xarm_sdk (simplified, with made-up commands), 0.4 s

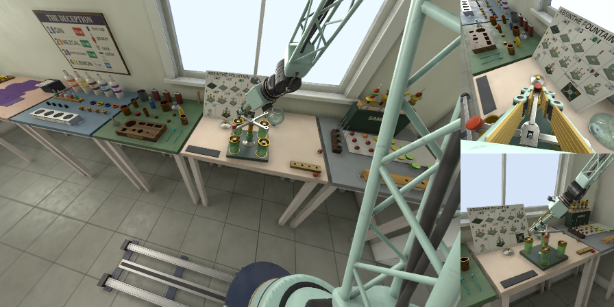R 762 348 187, 39 52 -76, 80 -60 0, 20. Base. Camera 54 228 660, 64 16 -75, 25 -97 0
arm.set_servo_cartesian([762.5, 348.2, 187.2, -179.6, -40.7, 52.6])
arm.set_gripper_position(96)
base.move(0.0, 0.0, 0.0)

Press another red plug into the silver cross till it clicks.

arm.set_servo_cartesian([762.2, 349.1, 190.3, -179.1, -43.5, 52.2])
arm.set_gripper_position(0)
base.move(0.1, 0.0, 0.0)
